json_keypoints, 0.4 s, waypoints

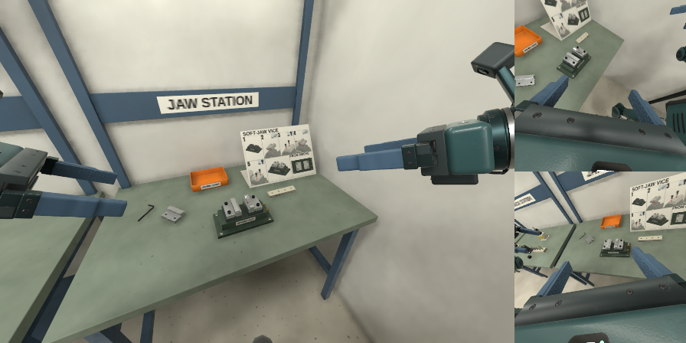R 371 -159 424, 60 66 -44, 69 -71 -13, 110. L 321 233 385, 52 -62 -59, -72 -69 9, 110. Base. Head 1 31. Camera 116 3 544, 86 2 -51, 3 -100 0
{"right": {"points": [298.2, -238.6, 477.3, 326.1, -112.6, 432.9, 415.4, -205.5, 415.6]}, "left": {"points": [259.0, 307.5, 456.0, 273.8, 188.5, 390.8, 367.8, 277.6, 379.3]}, "base": [0.0, 0.0, 0.000], "head": [0.025, 0.539]}

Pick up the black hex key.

{"right": {"points": [301.5, -239.0, 475.5, 329.2, -112.9, 431.1, 418.4, -205.8, 413.4]}, "left": {"points": [262.1, 307.1, 454.6, 276.7, 188.2, 389.3, 370.7, 277.2, 377.5]}, "base": [81.2, -19.4, 0.051]}
